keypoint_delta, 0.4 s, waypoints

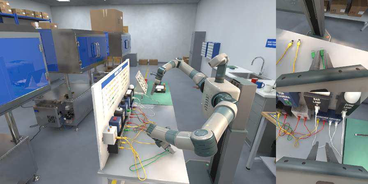R 149 567 1480, -34 94 4, 12 0 99, 30. L 244 767 853, 58 79 20, 33 0 -95, 15. Base. Camera 1623, 0 35 94, 100 0 0

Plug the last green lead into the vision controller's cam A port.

R500500499 L485441520472516515472520483 B500500500
